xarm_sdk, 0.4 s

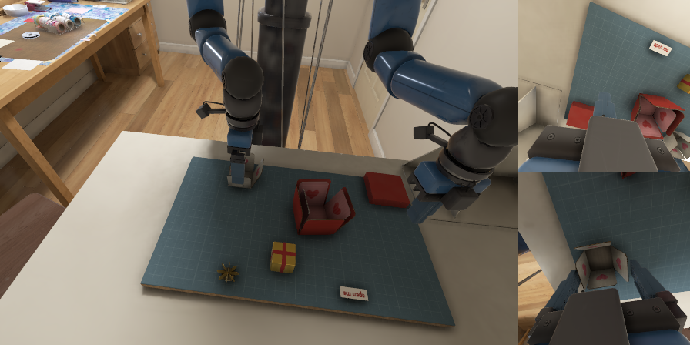R 404 -57 84, 1 0 -100, 100 2 1, 94. L 535 306 141, 0 0 -100, 17 -98 0, 0. Base. Camera 849 11 537, -68 -3 -73, -12 99 6
right.set_servo_cartesian([404.0, -56.9, 83.9, 179.6, 0.1, 91.1])
right.set_gripper_position(846)
left.set_servo_cartesian([534.7, 305.7, 140.7, 179.9, 0.0, 10.0])
left.set_gripper_position(0)
base.move(0.0, 0.0, 0.0)

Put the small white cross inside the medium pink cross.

right.set_servo_cartesian([403.6, -56.7, 82.3, 179.5, 0.1, 91.1])
right.set_gripper_position(521)
left.set_servo_cartesian([534.6, 305.8, 141.0, 179.9, 0.0, 10.0])
left.set_gripper_position(1)
base.move(0.0, -0.1, 0.0)
